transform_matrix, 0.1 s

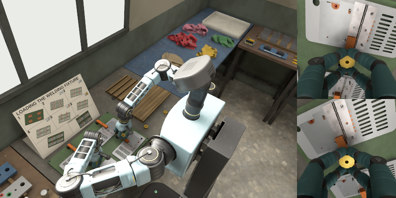R 387 -5 43, 0 0 -100, 35 94 0, 0, tips 19 -6 131, 19 8 132, -19 8 131, -19 -7 131. L 387 220 39, 0 0 -100, -20 98 0, 0, tips 19 8 131, 19 -6 132, -19 -6 132, -19 7 131. Base. Camera -96 626 1139, 35 -62 -70, -81 -57 10
right matrix: -0.936 0.352 0.000 0.387 0.352 0.936 0.002 -0.005 0.001 0.002 -1.000 0.043; gripper: 0.000; thumb: 0.019 -0.006 0.131; index: 0.019 0.008 0.132; middle: -0.019 0.008 0.131; ring: -0.019 -0.007 0.131
left matrix: -0.979 -0.205 -0.005 0.387 -0.205 0.979 -0.001 0.220 0.005 0.000 -1.000 0.039; gripper: 0.000; thumb: 0.019 0.008 0.131; index: 0.019 -0.006 0.132; middle: -0.019 -0.006 0.132; ring: -0.019 0.007 0.131
base: 0.000 0.000 0.000

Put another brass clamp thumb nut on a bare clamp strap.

right matrix: -0.940 0.342 0.000 0.387 0.342 0.940 0.001 -0.005 0.001 0.001 -1.000 0.037; thumb: 0.018 -0.003 0.130; index: 0.019 0.001 0.129; middle: -0.019 0.003 0.129; ring: -0.019 -0.002 0.129
left matrix: -0.979 -0.204 -0.003 0.388 -0.204 0.979 0.000 0.220 0.003 0.000 -1.000 0.038; thumb: 0.019 0.005 0.130; index: 0.019 -0.001 0.129; middle: -0.019 0.000 0.129; ring: -0.019 0.001 0.129
